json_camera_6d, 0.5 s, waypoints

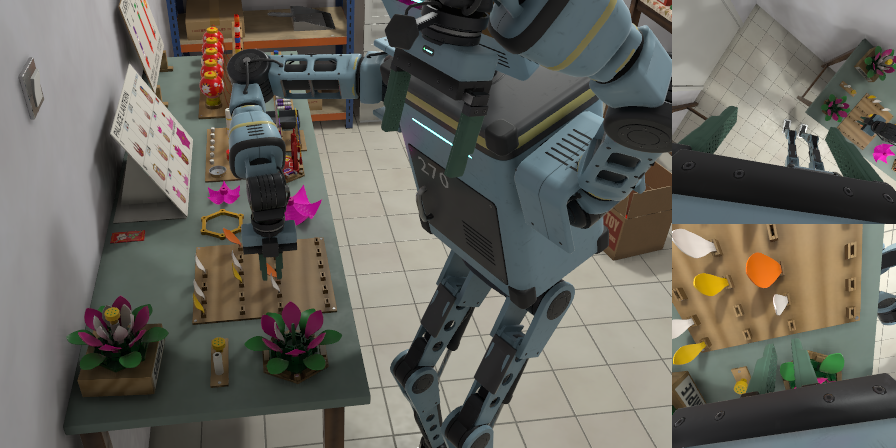R -138 106 1525, 0 82 58, 99 -8 11, 20. L 98 -93 803, -18 86 49, -52 -50 69, 110. Base. Camera 1084, 0 -81 -59
{"right": {"position": [-0.138, 0.106, 1.525], "rotation": [-0.136, -0.574, 0.808, 0.991, -0.080, 0.110], "gripper": 0.020}, "left": {"position": [0.098, -0.093, 0.803], "rotation": [-0.833, 0.133, -0.537, -0.524, -0.500, 0.689], "gripper": 0.110}, "base": [0.000, 0.000, 0.000]}

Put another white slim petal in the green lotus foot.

{"right": {"position": [-0.143, 0.093, 1.571], "rotation": [-0.137, -0.577, 0.806, 0.991, -0.082, 0.109], "gripper": 0.020}, "left": {"position": [0.098, -0.093, 0.803], "rotation": [-0.833, 0.133, -0.537, -0.524, -0.500, 0.689], "gripper": 0.110}, "base": [0.000, 0.000, 0.000]}
